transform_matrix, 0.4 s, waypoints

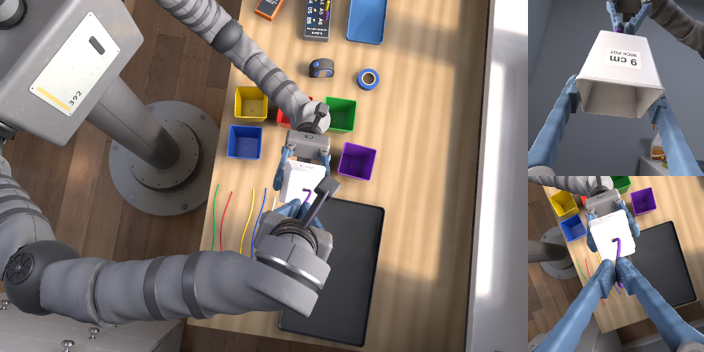R 609 -3 494, -9 38 -92, 97 22 0, 2. L 589 59 350, 29 -70 65, -92 -39 0, 83. Camera 592 -81 1211, -9 13 -99, 83 56 0
right matrix: -0.206 0.975 -0.085 0.609 0.899 0.223 0.376 -0.003 0.386 0.001 -0.923 0.494; gripper: 0.002
left matrix: -0.255 -0.921 0.295 0.589 0.594 -0.390 -0.704 0.059 0.763 -0.004 0.646 0.350; gripper: 0.083

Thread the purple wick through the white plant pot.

right gripper: 0.005
left matrix: -0.257 -0.921 0.294 0.588 0.595 -0.390 -0.703 0.064 0.762 -0.005 0.648 0.356; gripper: 0.074
